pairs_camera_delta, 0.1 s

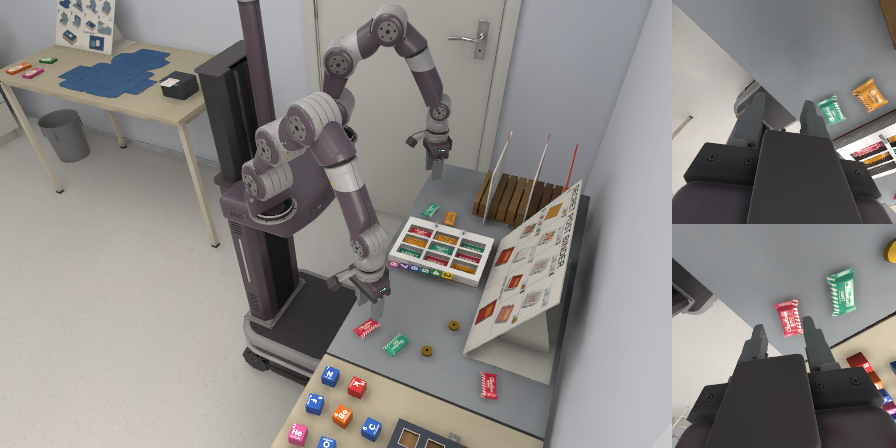R 81 199 1201, 6 74 67, 57 52 -63, 46. L 308 -167 1582, 4 75 66, 20 64 -74, 46. Base. Camera 1016, -5 -75 -66

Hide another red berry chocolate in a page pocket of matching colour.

R: position x=-8 y=+20 z=-2 rotation rx=-0.8 ry=-2.8 rz=-2.1 | L: position x=+0 y=+0 z=+0 | base forward=+0 left=+0 turn_left=+0.0
